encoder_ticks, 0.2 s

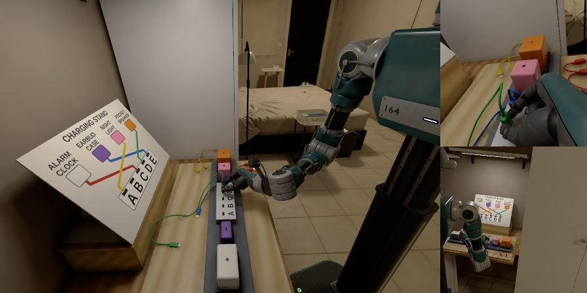R joints -3 12 -25 108 -55 -95 147, 461 -241 82, 75 -30 -59, -34 -94 4, 2, tips 17 35 124, 16 59 125, 7 45 63, -10 43 56, -22 42 51. Torso joints 841. Base. Camera 629 282 556, -25 -84 -49, -95 31 -5
2009,2186,1760,3274,1424,962,3717,2,17,35,124,16,59,125,7,45,63,-10,43,56,-22,42,51,841,0,0,2048

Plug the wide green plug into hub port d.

2006,2192,1760,3269,1431,974,3717,0,18,62,113,21,34,114,7,45,63,-10,43,56,-22,42,51,841,0,0,2048
